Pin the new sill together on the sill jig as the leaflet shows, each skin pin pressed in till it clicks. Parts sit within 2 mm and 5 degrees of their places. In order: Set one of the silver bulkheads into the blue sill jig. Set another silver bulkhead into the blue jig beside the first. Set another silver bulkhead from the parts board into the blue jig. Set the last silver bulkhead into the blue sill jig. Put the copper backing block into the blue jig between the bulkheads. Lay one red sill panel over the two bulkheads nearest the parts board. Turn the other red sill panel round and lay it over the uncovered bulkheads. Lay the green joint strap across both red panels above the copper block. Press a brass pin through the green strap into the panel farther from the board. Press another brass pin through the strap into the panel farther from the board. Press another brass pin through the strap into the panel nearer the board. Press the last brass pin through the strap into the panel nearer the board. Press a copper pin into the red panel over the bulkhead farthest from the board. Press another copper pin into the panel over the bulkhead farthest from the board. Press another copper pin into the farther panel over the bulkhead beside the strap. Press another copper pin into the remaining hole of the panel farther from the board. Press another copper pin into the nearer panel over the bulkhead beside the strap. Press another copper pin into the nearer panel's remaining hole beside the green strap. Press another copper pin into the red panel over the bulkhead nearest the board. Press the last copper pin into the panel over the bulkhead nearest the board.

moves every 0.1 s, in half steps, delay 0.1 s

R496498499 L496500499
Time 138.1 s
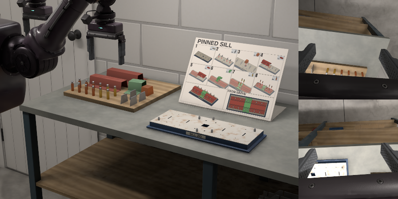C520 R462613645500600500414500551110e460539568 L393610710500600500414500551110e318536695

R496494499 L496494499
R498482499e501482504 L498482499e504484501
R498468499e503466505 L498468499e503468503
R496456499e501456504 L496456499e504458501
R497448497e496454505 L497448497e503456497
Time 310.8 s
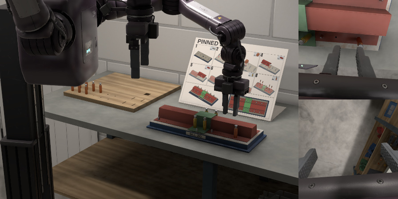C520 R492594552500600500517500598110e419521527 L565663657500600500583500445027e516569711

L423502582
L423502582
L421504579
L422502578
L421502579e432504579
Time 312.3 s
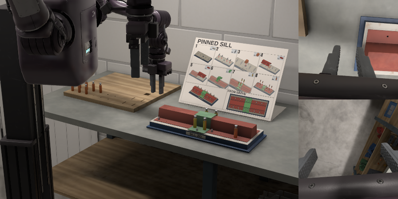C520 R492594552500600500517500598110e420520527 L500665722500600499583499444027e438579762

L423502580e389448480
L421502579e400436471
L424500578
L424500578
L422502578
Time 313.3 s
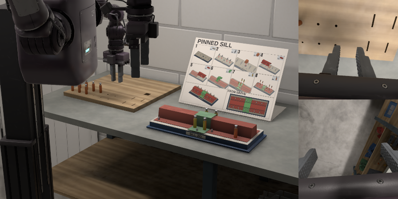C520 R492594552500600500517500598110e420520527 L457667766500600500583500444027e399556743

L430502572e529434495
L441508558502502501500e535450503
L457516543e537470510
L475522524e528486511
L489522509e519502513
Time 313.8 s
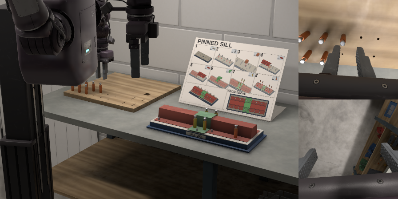C520 R492594552500600500517500598110e420520527 L442670782500600500583500443027e408545744

L496512501e510502508
L496502499
hold
hold
hold
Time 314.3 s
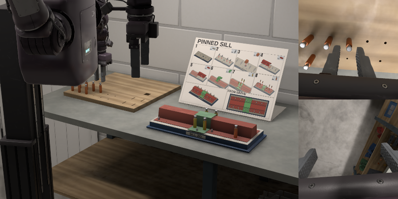C520 R492594552500600500517500598110e420520527 L441673783500600500583500444027e409545745

hold
L499498497
L499500496
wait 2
L499498497
hold
L498506499
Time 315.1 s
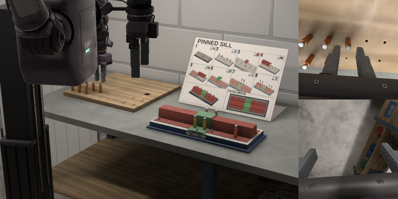C520 R492594552500600500517500598110e420520527 L441673782500600500583500444027e409545745

L498520499
L498534499
L498542499
L500540500
L498526499
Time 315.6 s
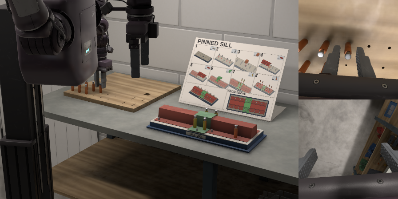C520 R492594552500600500517500598110e420520527 L441682783500600500583500444027e412551749

L499512497
hold
hold
L496498499500500500473
hold
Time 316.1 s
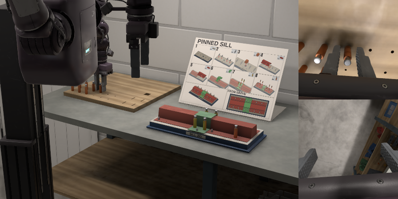C520 R492594552500600500518500598110e420520527 L441684782500600500583500444027e412552750

hold
hold
hold
hold
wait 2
L499484497
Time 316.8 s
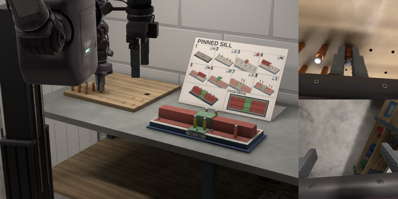C520 R492594552500600500517500598110e420520527 L441684782500600500583500443011e413552750

L499468497
L504458493
L516454482e485476480
L539460464
L561470448
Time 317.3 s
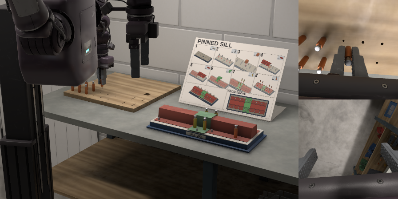C520 R492594552500600500517500598110e420520527 L446674778500600500583500444011e410546746

L576478436
L581484432
L581488432e519516519
L579490431
L579490431
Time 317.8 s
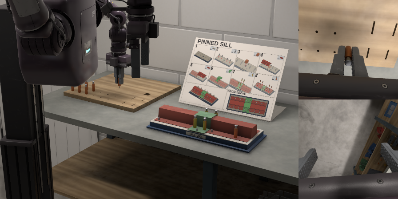C520 R492594552500600500517500598110e420520527 L469669761500600500583501444011e416548750

L579492431
L581492432
L581490432e557542531
L579490431e562548529
L579490431500498500500e573550526
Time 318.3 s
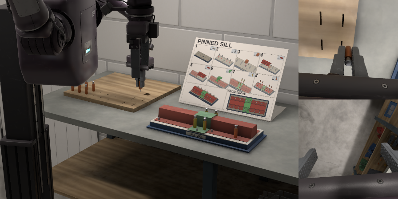C520 R492594552500600500517500598110e420520527 L492667742500600500582500443011e431558758

L579490431
L579490431
L579490431
L579490431
L579490431
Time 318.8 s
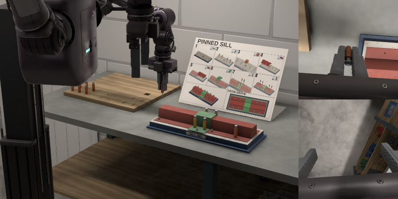C520 R492594552500600500517500598110e420520527 L515665724499600500583501444011e457573761

L579490433
Re504500501 L568492440e585536471
L557492449e575512470
L555490453e569498468
L562492445501498498500e579492457
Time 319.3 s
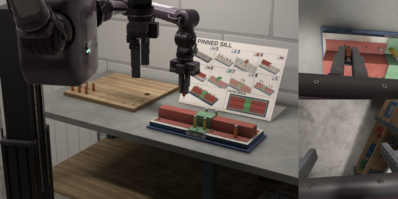C520 R492594552500600500517500598110e420520527 L534663708499600500583501444011e479581754

L574492436e585490446
L579490431e589484434
Re504500501 L580490429498500499500e583472426
Re506500502 L580490429e577462418
L579490433e569460411
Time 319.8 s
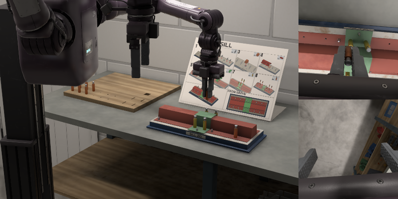C520 R493594552500600500518500598110e420520527 L557661690499600500583501445011e502574736

L577492433e565458399
L579496433e561470385
L579510433e551494382
L572528440
L555542453
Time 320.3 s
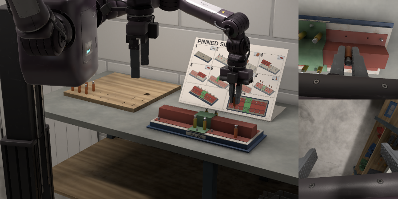C520 R492594552500600500517500598110e419521527 L580663672499600500583501445011e517570706

L537550466
L518548485
L506538496
L498526499
L497518501
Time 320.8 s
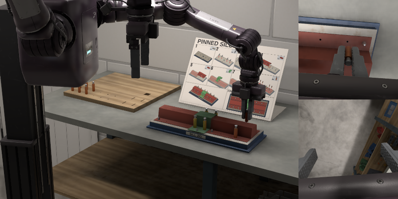C520 R492594552500600500517500598110e419521527 L586674667500600500583500445011e520579694

L497508503
hold
hold
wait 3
L494498504
hold
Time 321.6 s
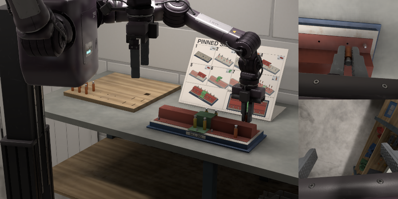C520 R492594552500600500517500598110e419521527 L586676667500600500583500445011e520579694

hold
hold
L495502503
L495506503
L497508503
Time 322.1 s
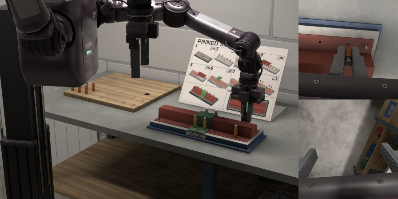C520 R492594552500600500517500598110e419521527 L585676668500600500583500445011e520580694

L497510501
L496514501
L496516501
L495518503
L495522503
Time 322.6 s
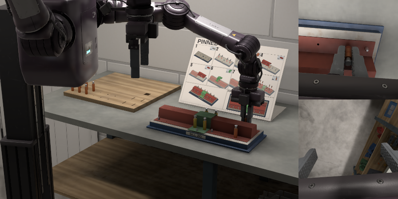C520 R492594552500600500517500598110e419520527 L585679668500600500584499445011e520582693

L495524503
L495526503
L495528503
L495526503
L495518503
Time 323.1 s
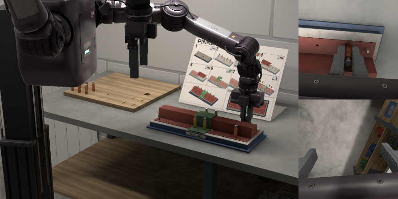C520 R492594552500600500517500598110e420520527 L585681668501600500584499445011e520583691

L495504503
L495500503
L495496503
hold
hold
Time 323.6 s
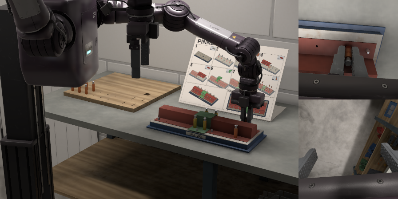C520 R492594552500600500517500598110e419521527 L585681668500600500583500445011e520582693

L496496501500500500516
hold
hold
hold
hold
L495498503
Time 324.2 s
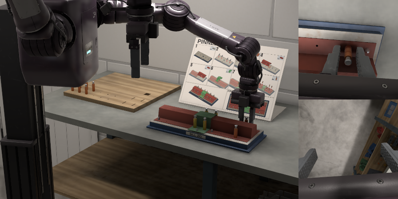C520 R492594552500600500517500598110e419521527 L585680668500600500583500445027e520582693

L497498503
hold
hold
hold
R497494501e508488502 L496494501e500502487
R497482501e508476502 L496482501e500490487
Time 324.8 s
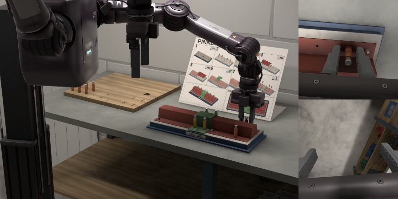C520 R492594552500600500517500598110e419520527 L585680668500600500583500445027e520582692

R497468501e506464500 L495468503e500476487
R496462501e508460501 L495462503e499468489
R495468503e508466501 L495466503e500472487
R497482503e508480501 L495482503e500488487
R499494502e508492502
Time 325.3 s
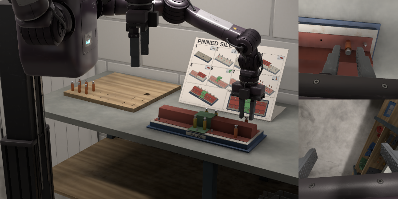C520 R492586552500600500517500598110e419512526 L585672668500600500583500445027e520574692

hold
hold
hold
L487476506
L476458515
